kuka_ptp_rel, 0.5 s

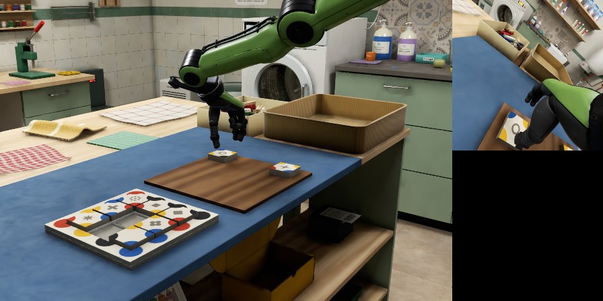R joints 40 46 16 -87 109, 310 -670 57, -6 7 -100, -87 -49 2, 67, tips 15 6 124, 24 87 125, 7 87 125, -10 40 65. Torso joints 866. Base. Camera 733 513 411, -32 -90 -29, -94 33 0

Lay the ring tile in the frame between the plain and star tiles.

PTP_REL {A1 -2.55, A2 -2.52, A3 1.62, A4 3.99, A5 3.73}
GRIP(66.4)
SET_base({forward -0.2, left 0.0, turn_left -0.04})
